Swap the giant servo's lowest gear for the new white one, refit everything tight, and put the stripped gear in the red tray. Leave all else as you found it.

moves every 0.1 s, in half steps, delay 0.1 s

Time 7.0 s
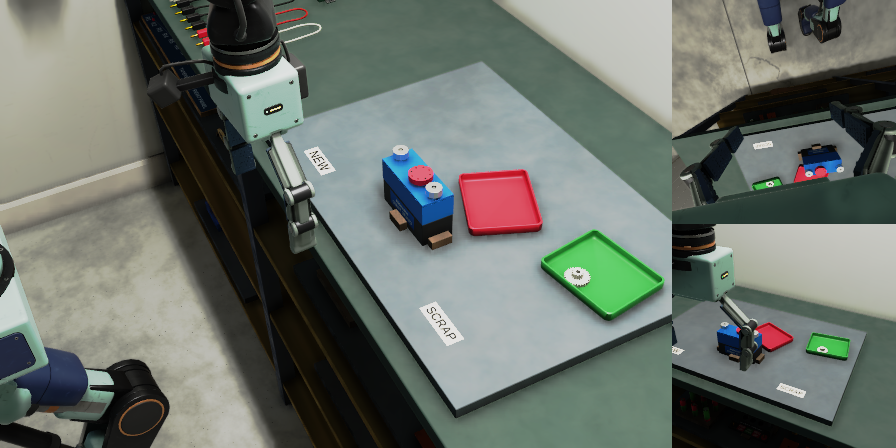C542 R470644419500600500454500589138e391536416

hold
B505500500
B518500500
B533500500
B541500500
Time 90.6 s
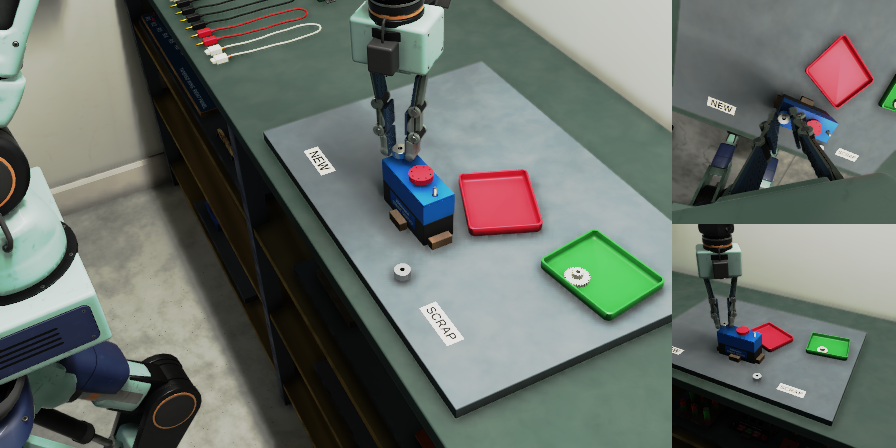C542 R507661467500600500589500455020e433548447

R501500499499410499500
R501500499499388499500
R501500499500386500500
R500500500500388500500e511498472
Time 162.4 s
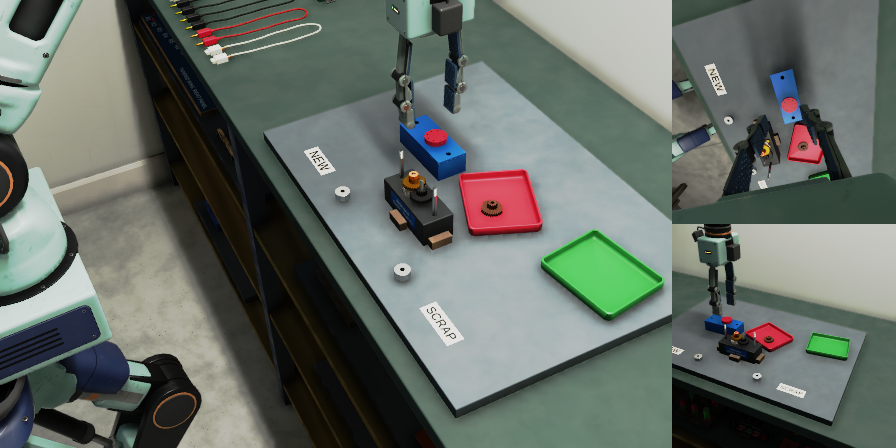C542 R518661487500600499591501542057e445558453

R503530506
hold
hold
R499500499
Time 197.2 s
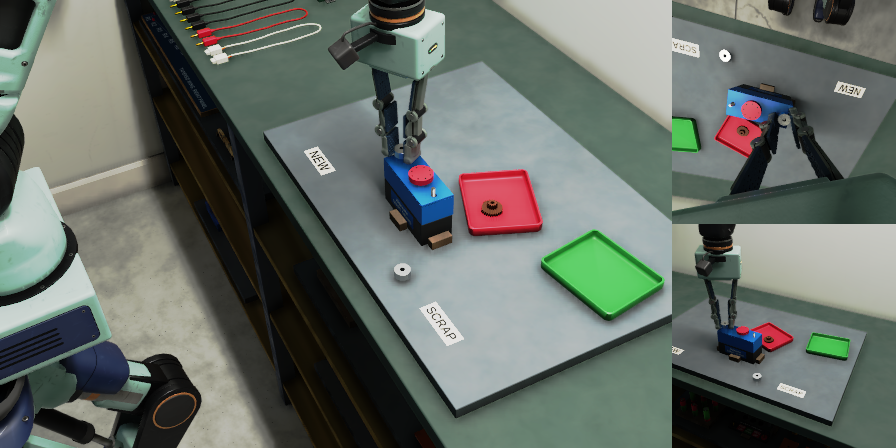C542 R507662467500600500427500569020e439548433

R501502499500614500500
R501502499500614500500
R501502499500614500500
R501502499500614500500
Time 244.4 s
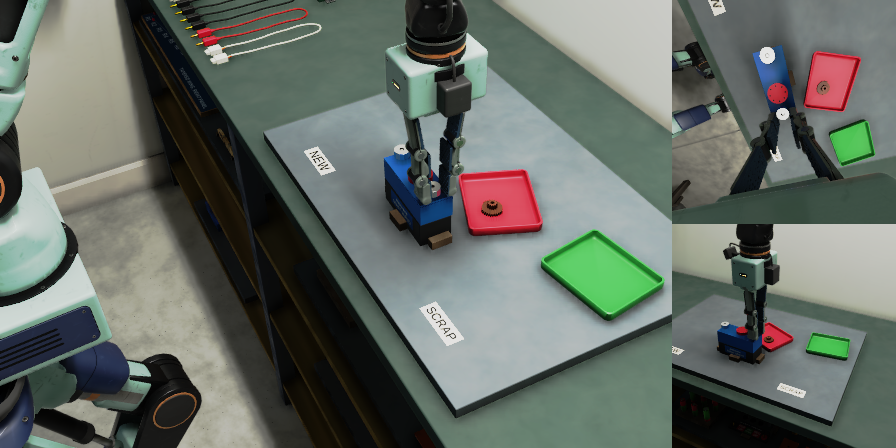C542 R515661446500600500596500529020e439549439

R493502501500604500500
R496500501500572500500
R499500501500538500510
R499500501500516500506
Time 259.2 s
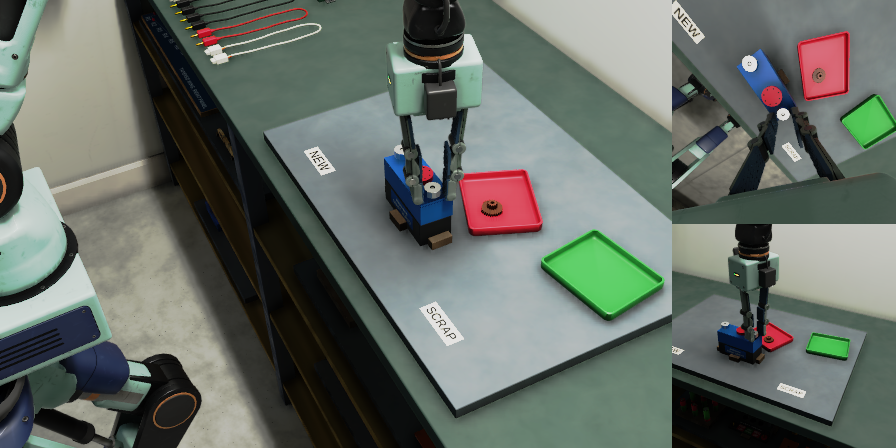C542 R515662446500600500598500519026e439549439

R506500503500388500500
R504500504500386500500
R504498504500394500490
R503500503500434500500
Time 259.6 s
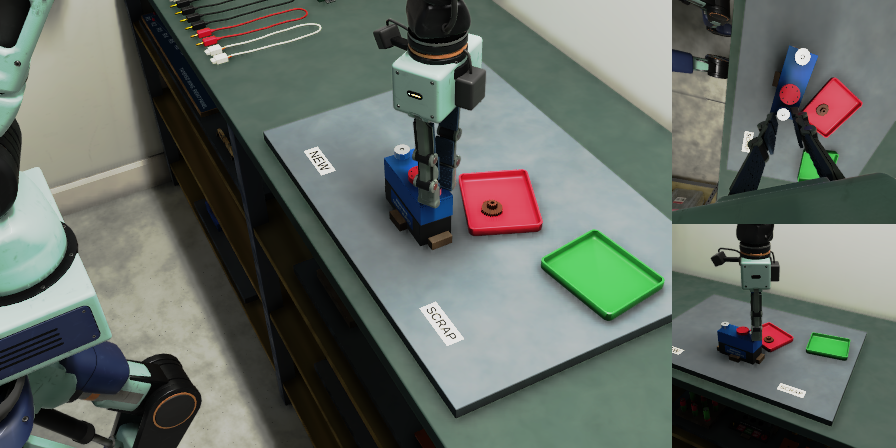C542 R516661446500600500550500586026e440549434

R501500501500478500500
hold
hold
R499500499500500500494
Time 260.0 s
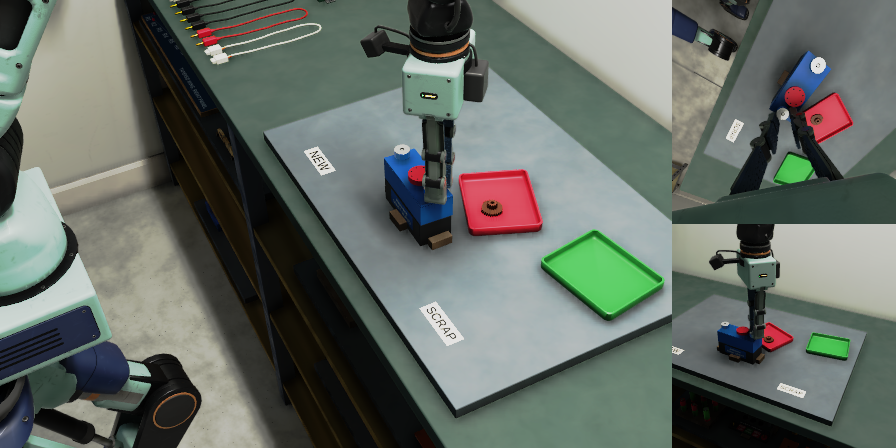C542 R517661447500600500533500594020e441549433

R499500499500508500500
R497502497500546500500
R496502496500586500500
R494502494500602500500
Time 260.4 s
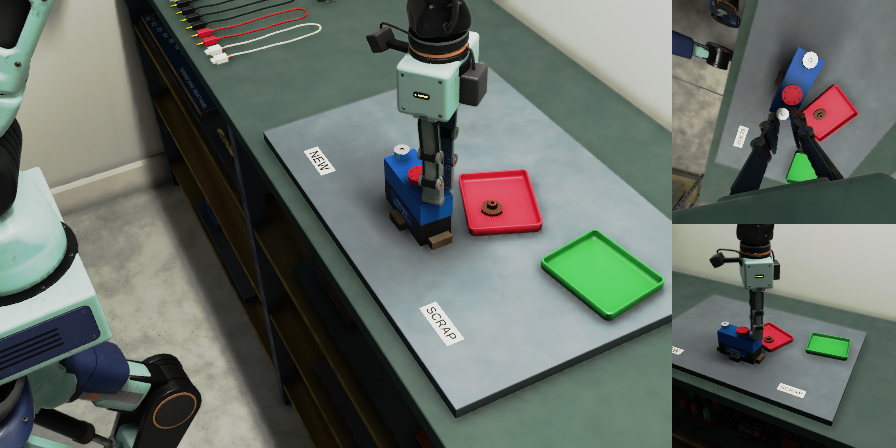C542 R517661446500600500554500584020e440549434

R493502496500606500500
R494502497500606503500
R493502499500608503500
R493502501500610500500
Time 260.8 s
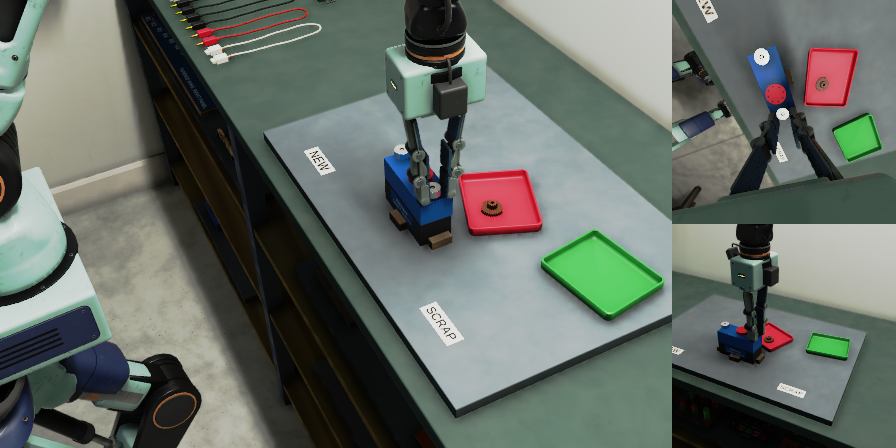C542 R515661445500600500598500519020e439549438

R493502501499600499500
R496502501500572500500
R499502501500540500510
R499502501500516500506
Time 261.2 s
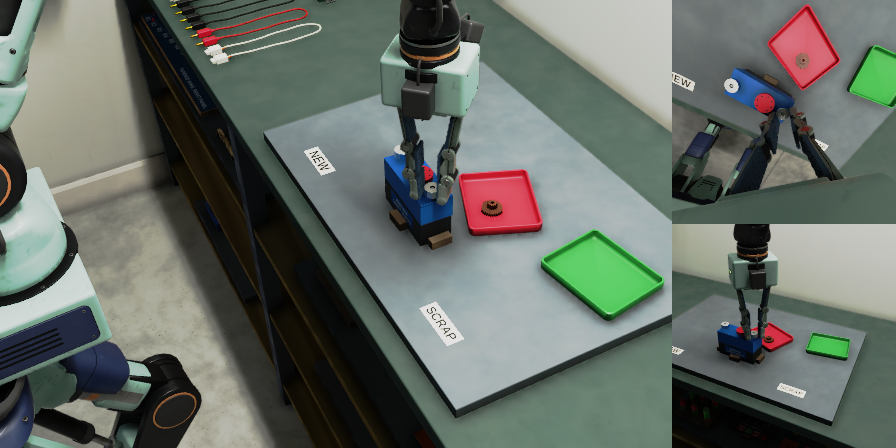C542 R514661446500600500591500458020e437549443

hold
hold
R501498499500492500500
R504498499500452500500
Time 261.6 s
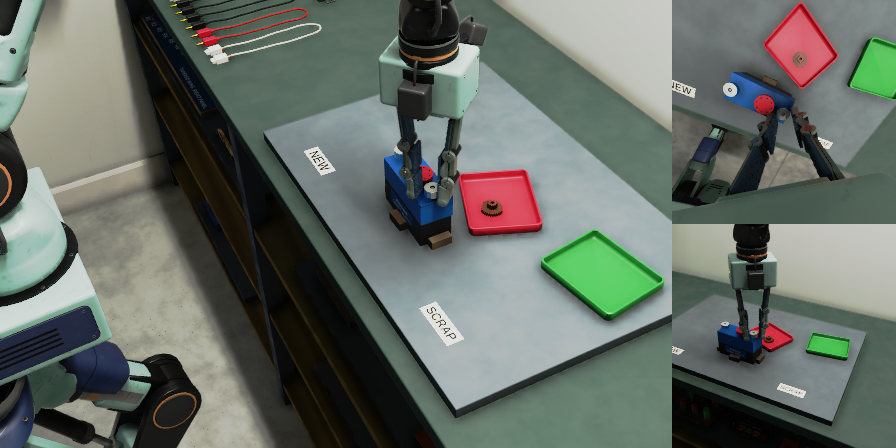C542 R514662446500600500589500454026e437549443

R507500499500410500500e510498473
R507500499500390500500
R506500500500386500500
R506500503500388500500
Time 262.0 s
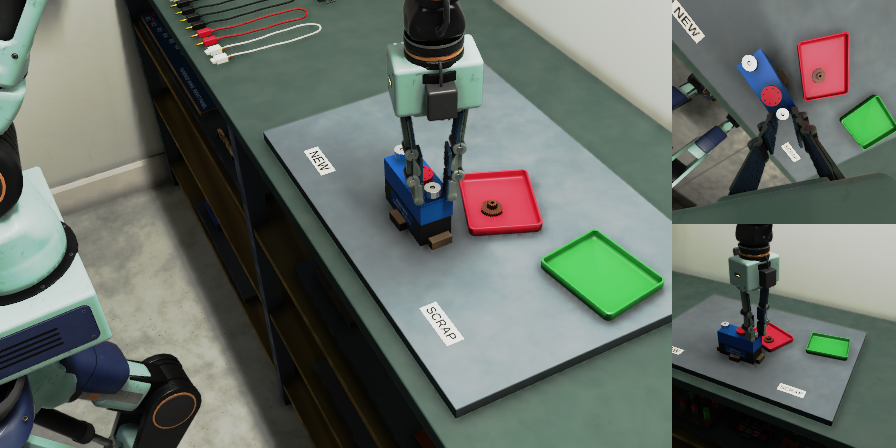C542 R515662445500600500598500520026e439549439

R506500503500388500500
R504500504500388500500
R503500506500396500490
R503500503500434500500
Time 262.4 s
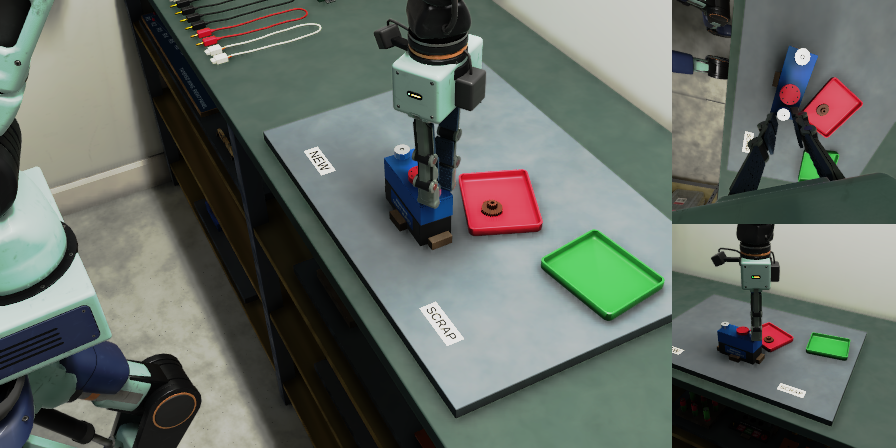C542 R516662446500600500551500586026e440549434

R503500500500474500500
hold
R500500497500508500500
R499500496500546500494
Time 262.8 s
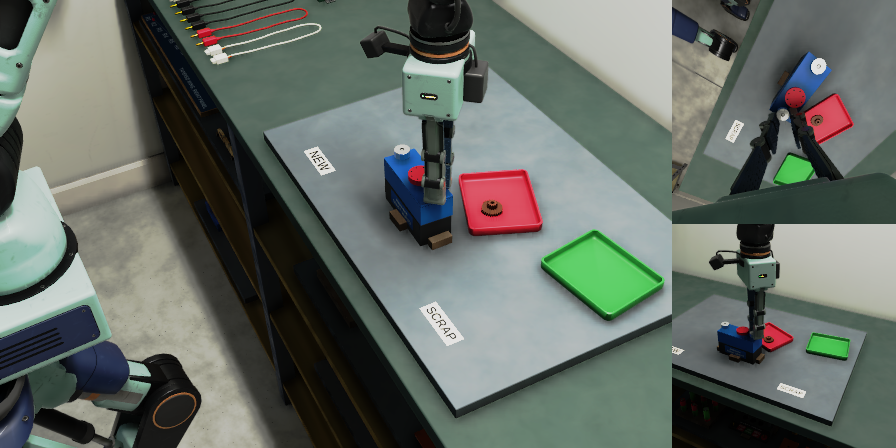C542 R517662447500600500533500594020e441549433

R497500494500586500500
R494500494499604499500
R494500494499608499500
R493500496500610500500
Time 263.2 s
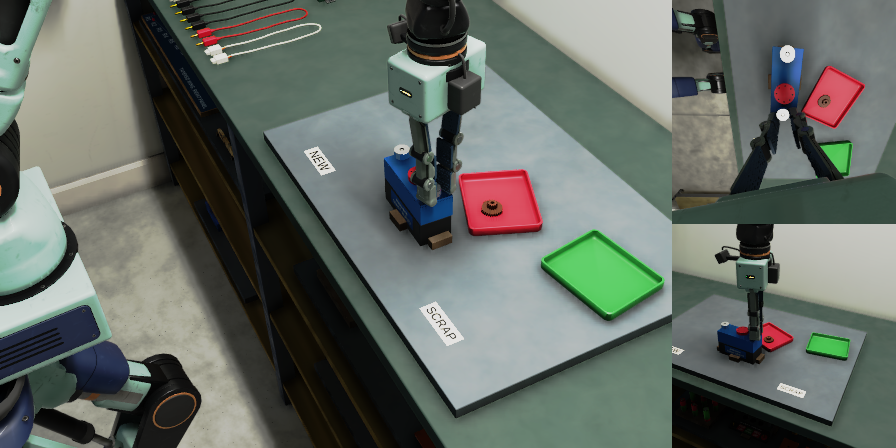C542 R516662446500600500582500557020e440549436

R494500497500606500500
R493500499499606501500
R494500500499602501500
R494500500500572500500
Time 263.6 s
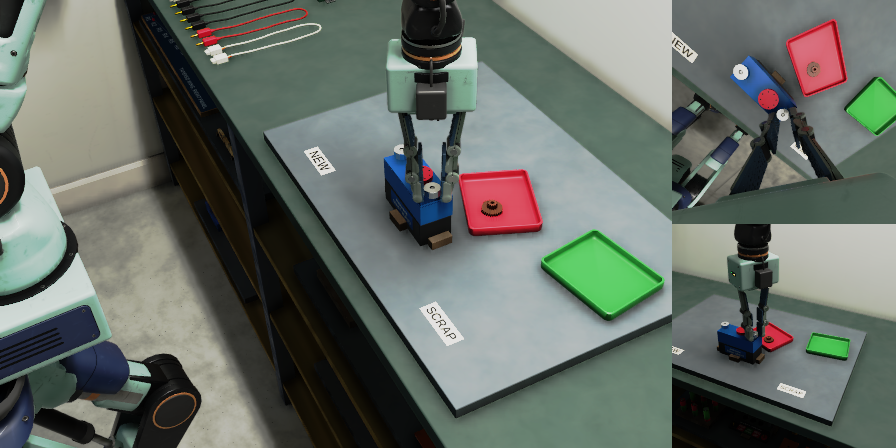C542 R515662446500600500598500480020e438549441

R497500500500542500510
R499500499499516501506
hold
R500500500500500500500
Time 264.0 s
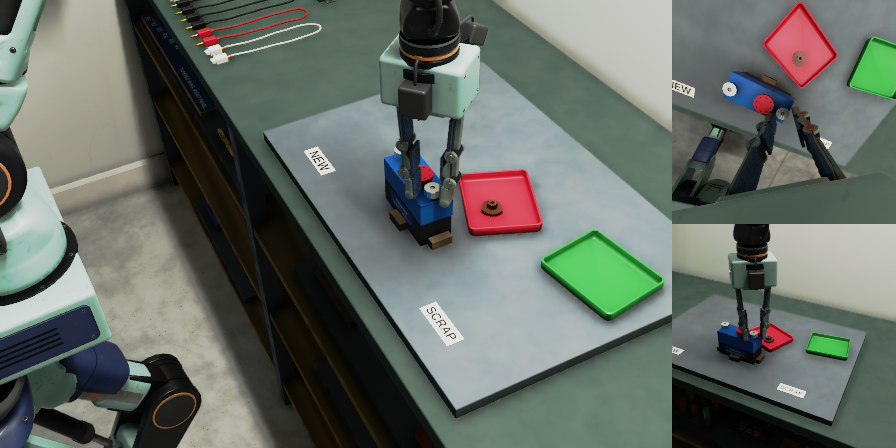C542 R514662445500600500589500454028e437549443

R500500500500492500500
R503500500500452500500
R506500500500410500500e508500472
R507500499500392500500
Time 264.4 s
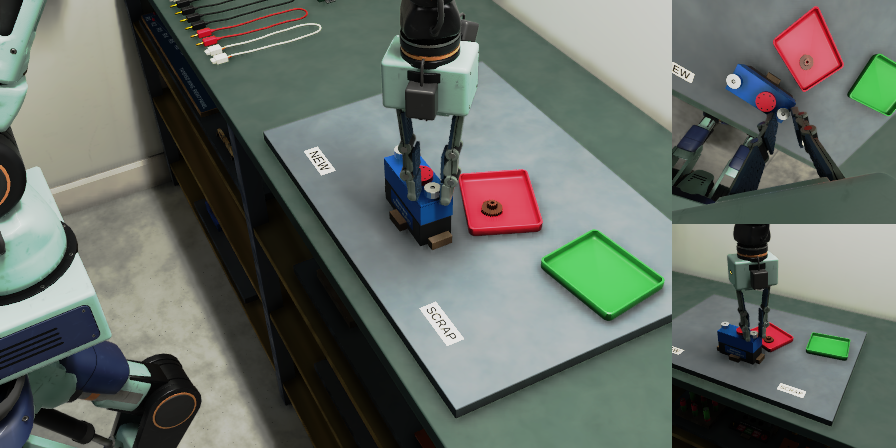C542 R514662446500600499597500477026e438549443

R508500500500388500500
R507500504500386500500
R504500504500384500500
R504500504500388500500
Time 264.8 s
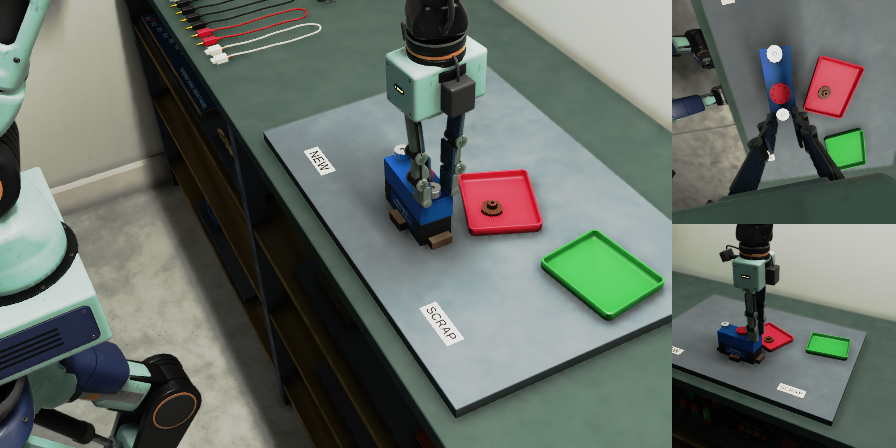C542 R516662446500600500582500558026e439549437

R504500504500396500490
R503500503500432500500
hold
hold
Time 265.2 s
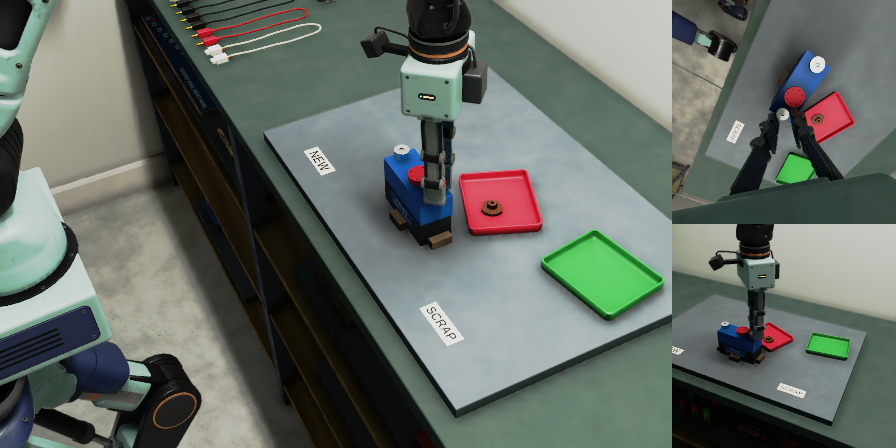C542 R517662447500600500533500594021e441549433

R499500499500508500500
R497500497500544500494
R497500494501586501500
R494500494501604501500
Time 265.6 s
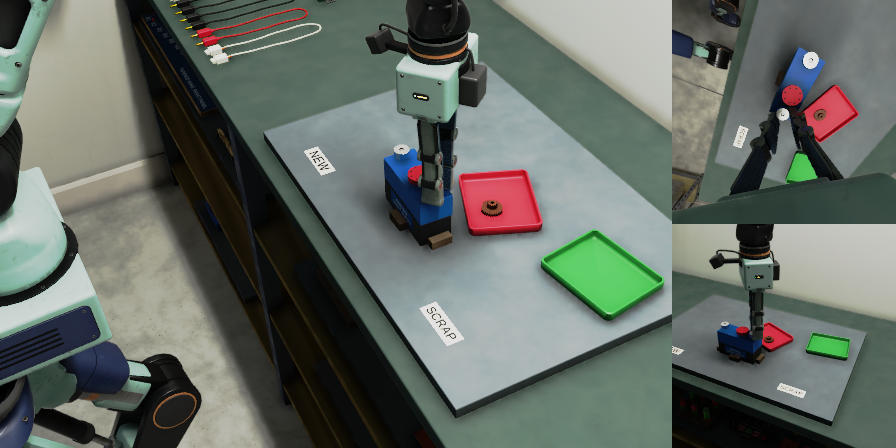C542 R516662446500600500554500584020e440549434

R493500496500606500500
R494500497499604501500
R493500499499606501500
R493500499499606501500
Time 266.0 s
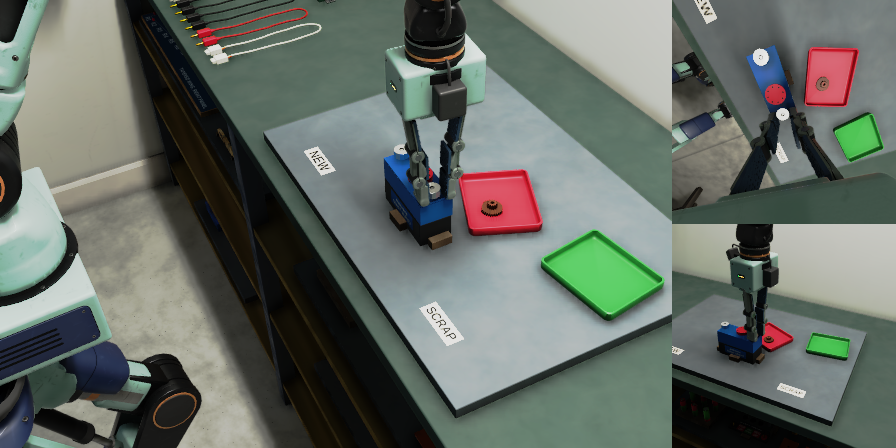C542 R515662445500600500598500519020e439549438

R493500501500602500500
R496500501500572500500
R497500500500538500510
R499500501500516500506
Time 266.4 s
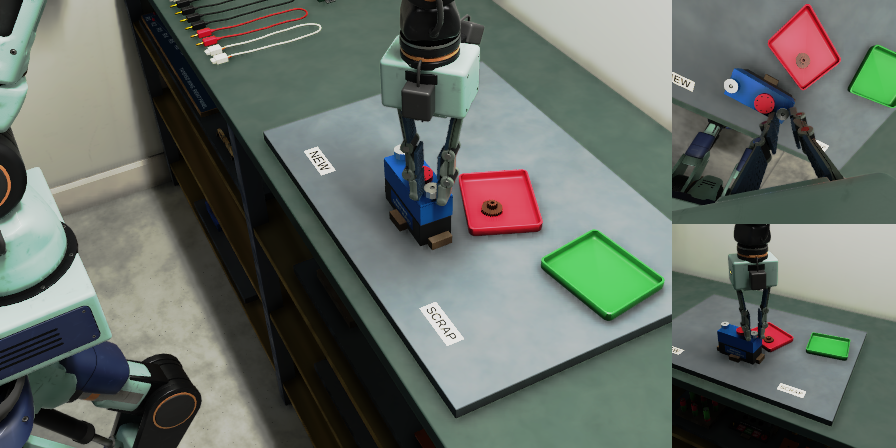C542 R514662446500600500591500458020e437549443

R500500500
R500500500
hold
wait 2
R503500500500460500500
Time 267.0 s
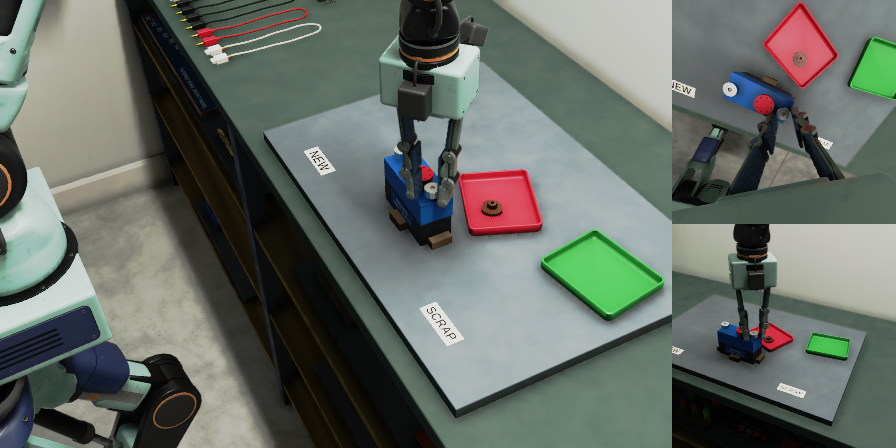C542 R514662446500600500589500454026e437549443

R504500499500420500500
R506500497500408500500
R507498499500406500500
R507498501500406500500
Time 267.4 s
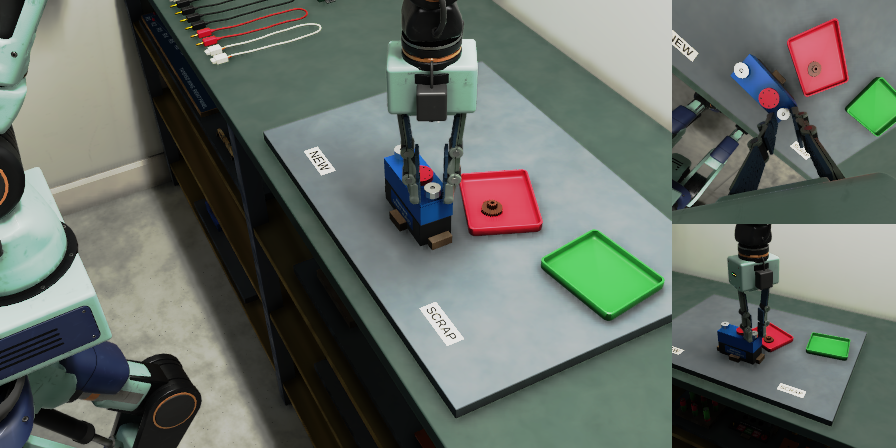C542 R515662445500600500600500499026e438549440

R506500503500404500500
R504500504500404500500e508500475
R504500504500412500486
R503500500500446500500
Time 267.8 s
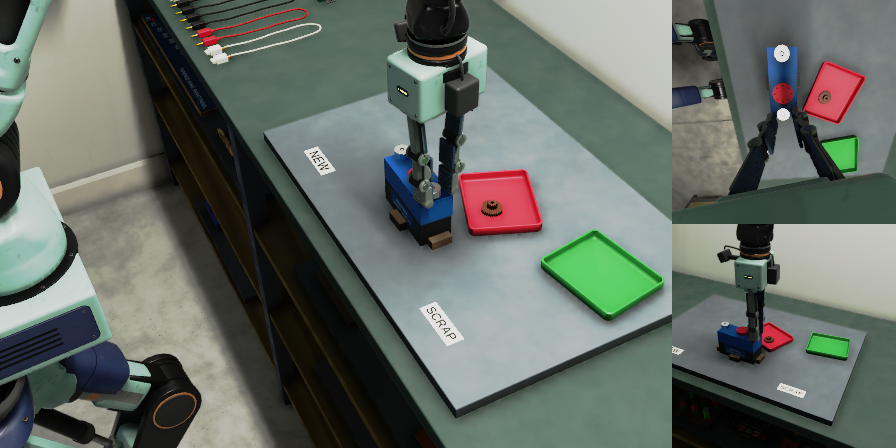C542 R516662446500600500576500565026e440549436

hold
R500500500500498500500
hold
hold
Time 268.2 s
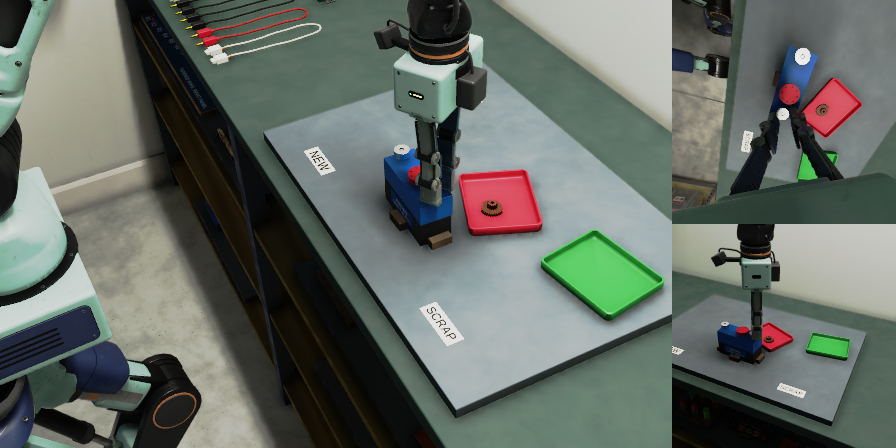C542 R516662446500600500558500581020e441549434

R499500499500508500490
R497500497500546500500
R494500497500588500500
R494500497500608500500
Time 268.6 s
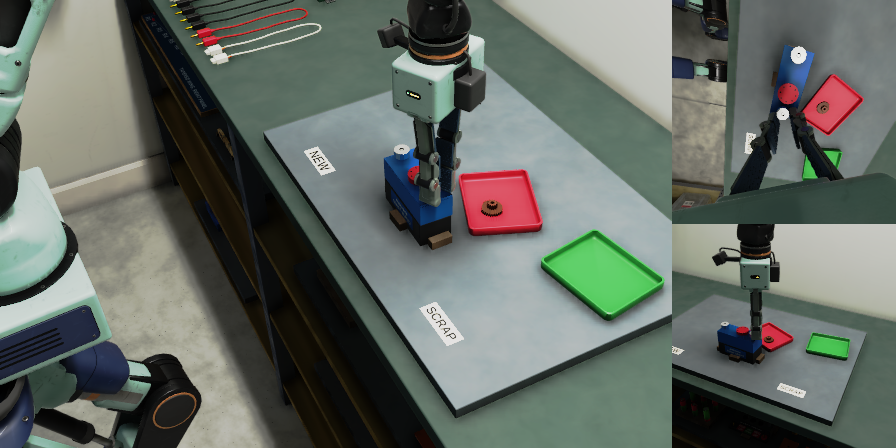C542 R516662446500600500569500572020e440549435

R493500499500604500500
R496500499500564500500
hold
hold
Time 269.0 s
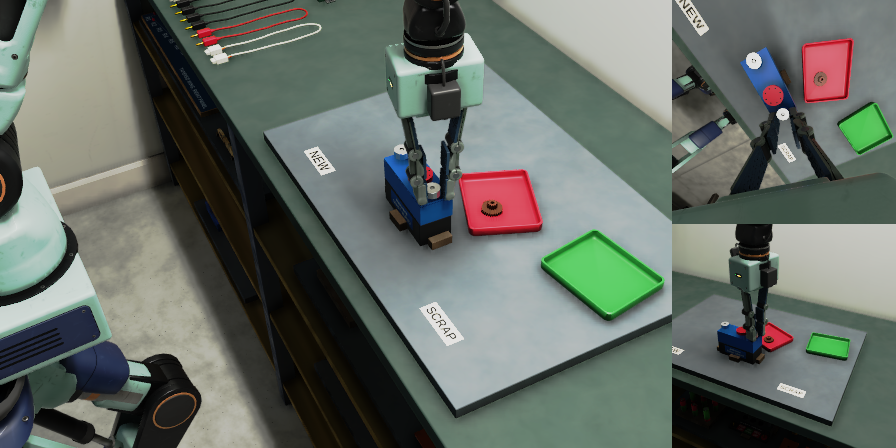C542 R515662446500600500599500514020e439549439

R500500500
R500500500499502501511
hold
R500500500500502500500
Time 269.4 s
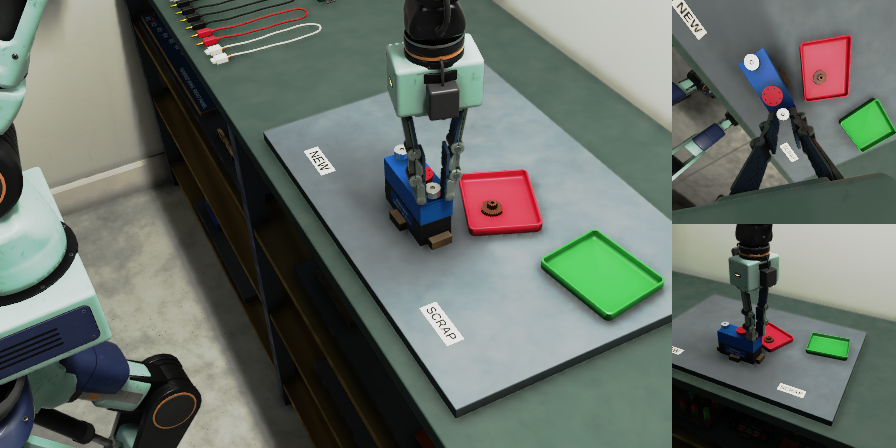C542 R515662445500600500599500512025e439549439

hold
R500498500
R500482500
R499460499
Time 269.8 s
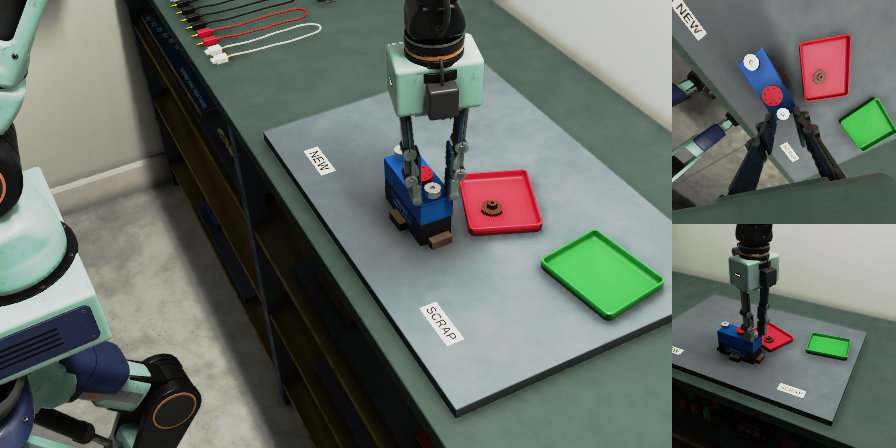C542 R515661445500600500599500512031e439549439

R490438496
R480424492500500500539
R466422483
R459436476
